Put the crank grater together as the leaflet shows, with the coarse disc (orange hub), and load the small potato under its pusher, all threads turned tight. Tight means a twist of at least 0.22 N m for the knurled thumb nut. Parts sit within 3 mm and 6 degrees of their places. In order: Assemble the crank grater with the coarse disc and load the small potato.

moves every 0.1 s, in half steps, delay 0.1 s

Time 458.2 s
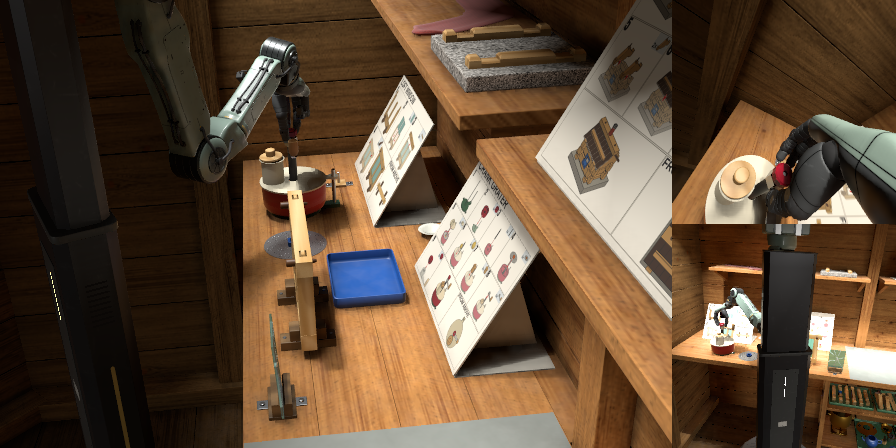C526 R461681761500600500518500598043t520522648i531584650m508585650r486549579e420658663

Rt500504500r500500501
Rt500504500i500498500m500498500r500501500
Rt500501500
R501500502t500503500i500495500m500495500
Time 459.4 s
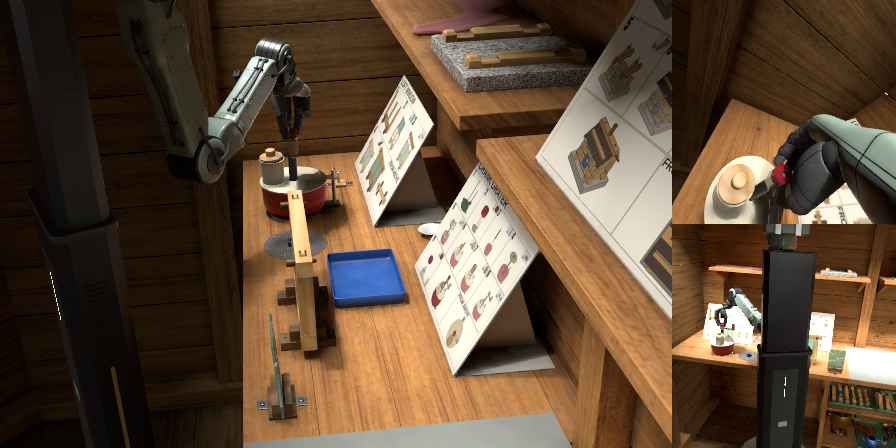C526 R461681762499600500531500595026t519531649i531574650m508578650r486549579e419658662

R502500499499566498500t503516496r500500496
R502500499499570498500t505518496i499493498m499489496r500500497
R503500498500570500500t507521494i498491497m499486495r500500497
R502500499500572500500t508522494i498490497m499485495r500501497
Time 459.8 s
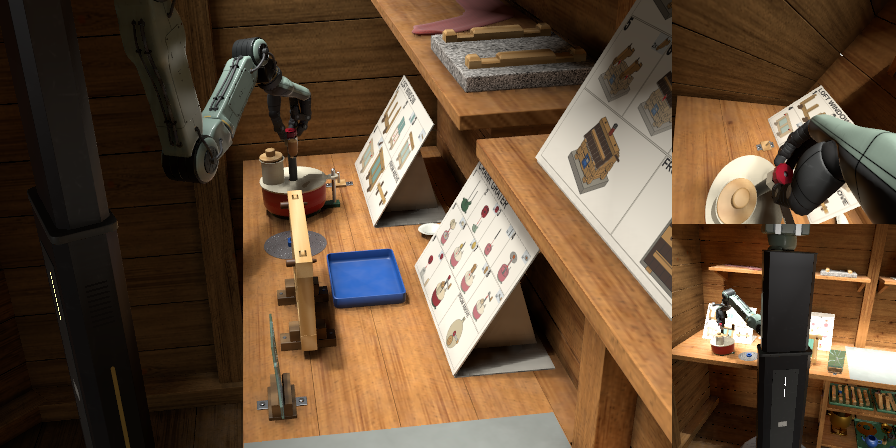C526 R461682762499600500578500563024t515533648i531574649m508578650r486549573e415658664

R502500499499570498500t509522494r500501497
R502498499499562498500t511522494r500501497
R502500499498556501500m499486494r500501497
R502500499498552501500
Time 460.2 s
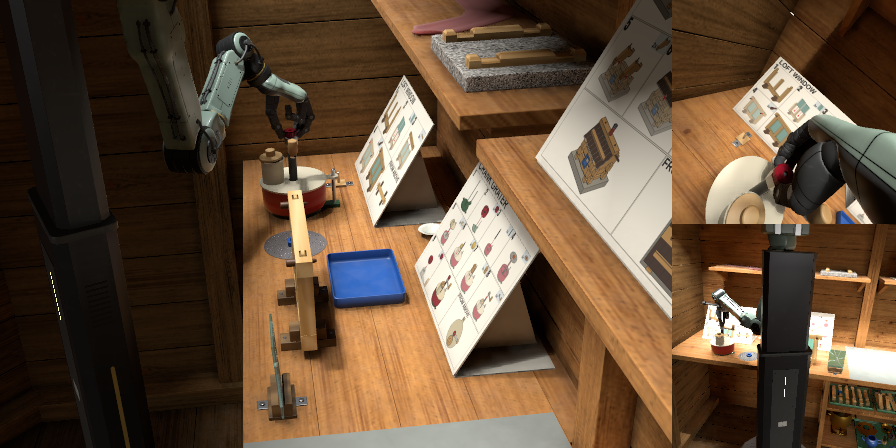C526 R462682762500600501597500525023t513533648i531573649m509578651r486550570e415657670

R500498497498548501500t515522494m499485494r500501498
R500498497500546500500
R501500494498542501500
R500500493498538501500
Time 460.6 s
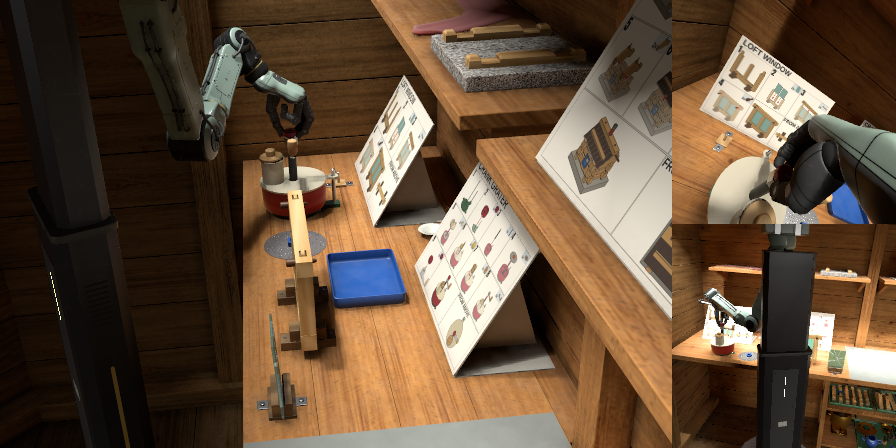C526 R462682763500600501600500490020t523536648i531570649m509579651r486551568e415654680

R497498490498528501500t501517495i499495498m498483493
R496498488498514501500
Rt495514496i499495499m498479492
hold
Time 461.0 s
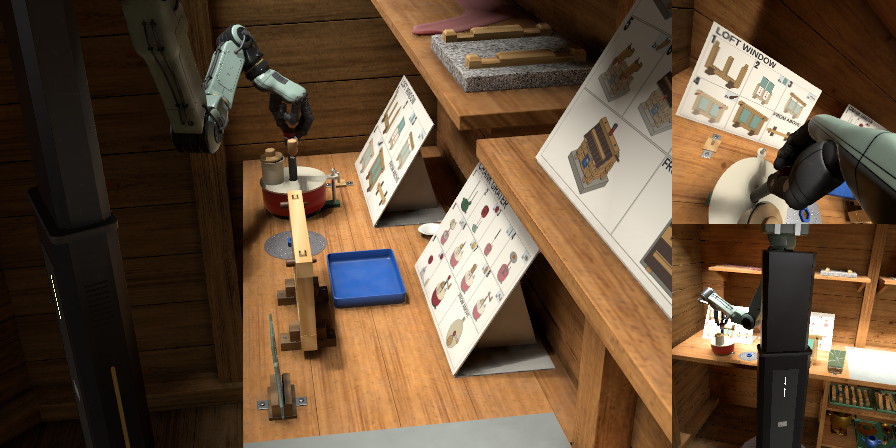C526 R463682763501600501597500474014t528540647i530567648m508579650r486551568e416651685

Rt494515496
Rt494517494i499494497m499484494
hold
Rt497510497i499497499m500491497
Rt500501500i500500501m500499500
Rt500499500i500501500m500500499
R495500486t499499500
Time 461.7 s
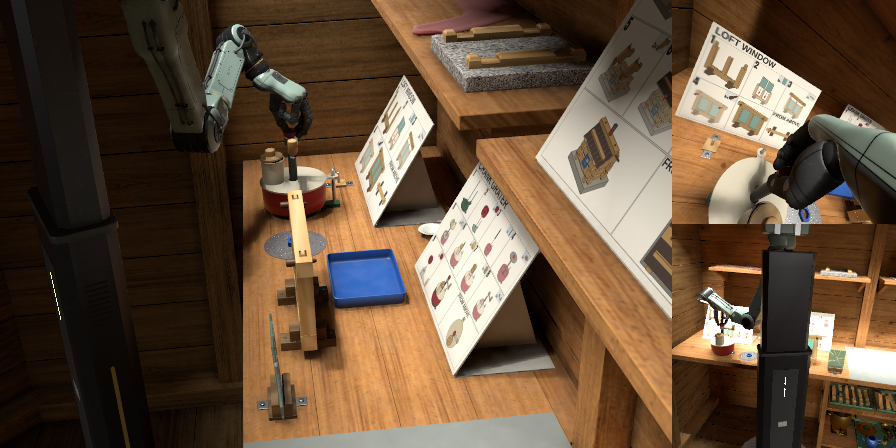C526 R463681763501600501597500474015t528540647i530568649m509580651r486551568e416651685

R494498485498496501500t499498500i499500499m500499499
R495492479497490500500i499500500m500499500
R489480471498480494500t497495500i499501499m499503500
R481464457499466491500t491491500i499509499m500506499r500498505
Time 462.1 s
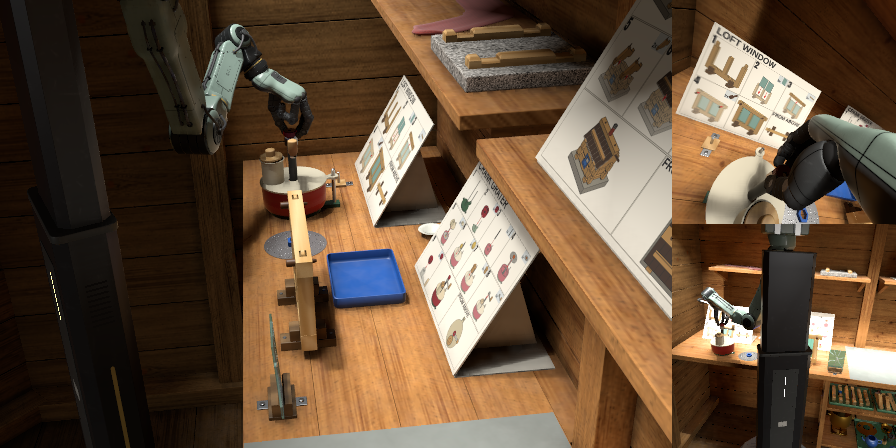C526 R462680761502600500598498479024t531534648i532575650m508580651r486551568e415653682

R474452447499452488500t488487500i498512498m500509499r500497508
R469446446501444484500t492486500i498516499m500509499r500497508
R467446450501442484500t496488501i500514501m500510500r500499506
R467446455502442486500t499490500i500510501m500510500r500500504
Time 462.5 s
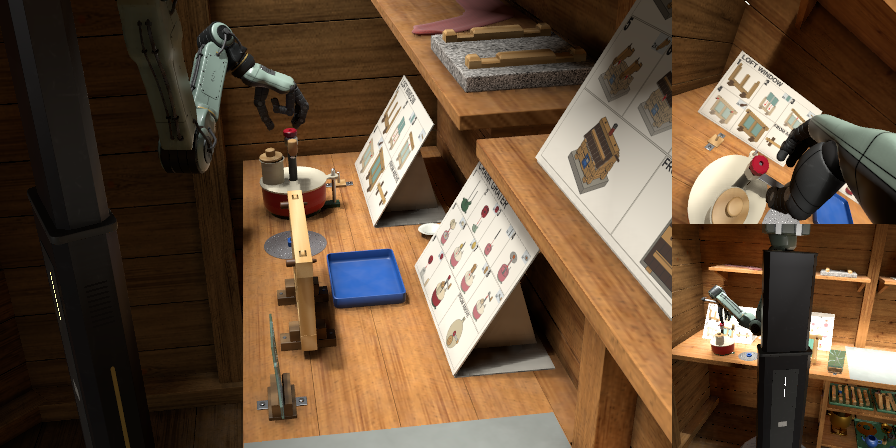C526 R457671751510599502599490509048t520522648i530588649m508589650r486548575e412657668

R471450459503448488500t500492500i501508501m500509500
R478460466503460490500t500496500m500505500r500500502
R486474478501474494500
R494488492502488499500
